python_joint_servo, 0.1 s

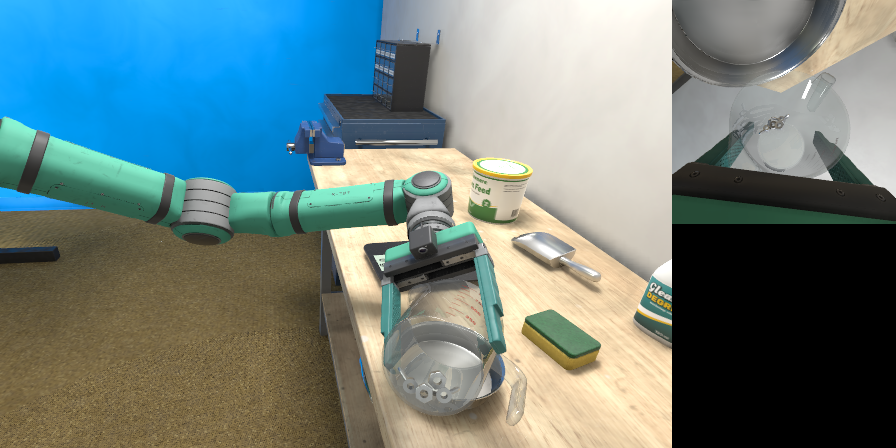R joints -29 57 54 66 -118 -88 108, 708 -212 133, -24 -93 -27, 78 -35 52, 110. Camera 532 -535 454, 14 89 -44, 99 -14 3
arm.servo_j([-0.498, 0.997, 0.939, 1.152, -2.055, -1.534, 1.884])
arm.gripper.move(0.110)

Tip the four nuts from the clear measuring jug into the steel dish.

arm.servo_j([-0.480, 0.989, 0.909, 1.091, -2.105, -1.561, 1.897])
arm.gripper.move(0.100)
